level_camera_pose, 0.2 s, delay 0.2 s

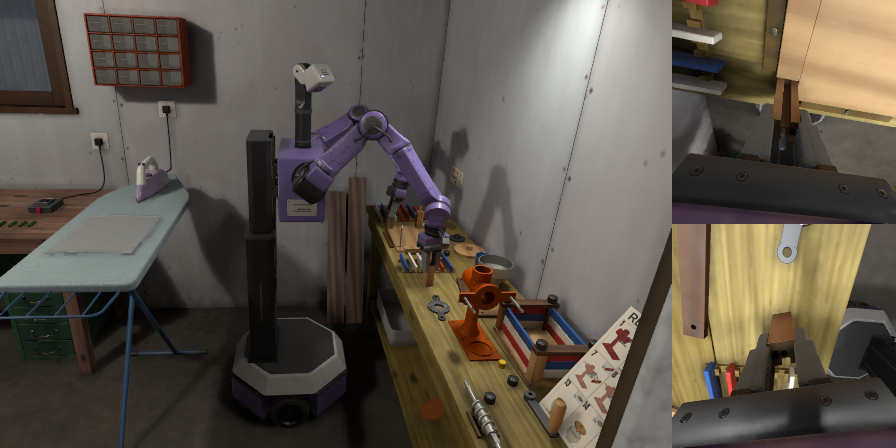R 343 690 1341, 0 100 0, -94 0 -35, 26. L 264 676 1814, -23 97 -1, 9 1 -100, 26. Base. Camera 760, 1 38 93, 100 -4 0
R586672585500600500406500465026 L566669704477597499509501400026 B500500500

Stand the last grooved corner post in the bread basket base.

R586669585500600500406500465000 L566670704477597500509502400044
